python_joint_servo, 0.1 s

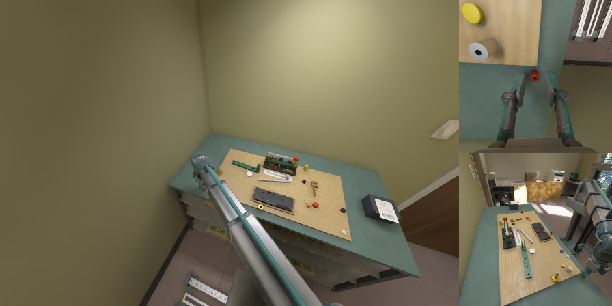R joints -52 84 154 94 0 -84 136, 482 555 40, -1 0 -100, -99 -11 1, 33. Torso joints 629. Base. Camera 32 201 844, 68 27 -69, 37 -93 0
arm.servo_j([-0.907, 1.469, 0.154, 0.094, 0.004, -1.474, 2.367])
arm.gripper.move(0.033)
torso.move(0.629)
base.move(0.000, 0.000, 0.000)

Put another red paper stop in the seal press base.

arm.servo_j([-0.906, 1.444, 0.154, 0.095, 0.004, -1.448, 2.366])
